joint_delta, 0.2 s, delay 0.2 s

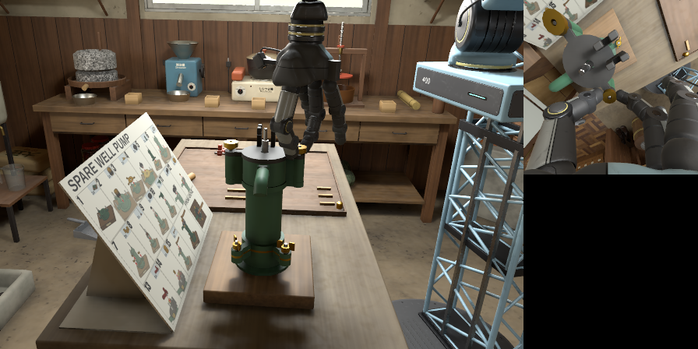R joints -71 50 -63 107 53 58 125, 628 278 1155, 0 -1 -100, -77 -63 1, 18, tips 0 -24 175, 30 95 176, 0 17 177, -30 96 176. Torso joints 707. Base. Camera 859 985 1392, -21 -90 -37, -98 21 2

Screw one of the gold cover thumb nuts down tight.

R501501501501500499499516t500493500i500521488m500509500r500520488 B500500500
